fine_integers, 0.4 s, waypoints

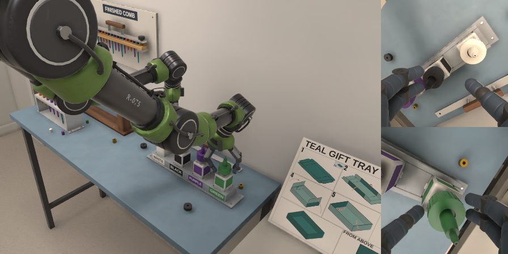R 665 -147 121, 10 -15 -98, 55 -82 18, 53, tips 0 -35 145, 12 35 146, -12 35 147. L 668 106 202, -14 -15 -98, 69 69 -20, 53, tips 0 36 145, 12 -35 147, -12 -35 147. Base. Camera -93 -639 804, 65 56 -50, 66 -75 3
66530,-14713,12078,28357,8644,832,5296,0,-3535,14495,1152,3464,14628,-1151,3478,14654,66760,10553,20242,-11678,-28185,2912,5350,0,3565,14538,1152,-3499,14698,-1151,-3490,14667,0,0,0

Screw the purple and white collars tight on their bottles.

66459,-14856,12090,20526,22150,1907,5336,0,-3541,14500,1151,3492,14631,-1151,3555,14658,66643,14908,17532,-3433,-30863,2786,5438,0,3529,14549,1151,-3573,14702,-1152,-3514,14664,-9,3,-1
